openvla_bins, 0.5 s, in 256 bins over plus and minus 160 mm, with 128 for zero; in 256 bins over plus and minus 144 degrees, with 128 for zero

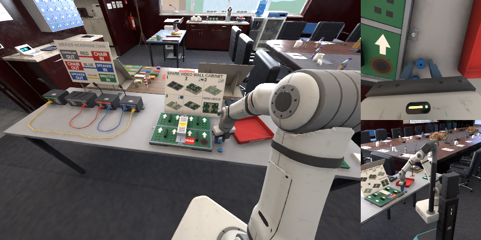R 237 124 727, 1 69 73, 98 -17 14, 40. Base. Camera 1428, 0 -70 -71

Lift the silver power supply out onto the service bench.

104 79 96 137 132 132 176 128 128 128
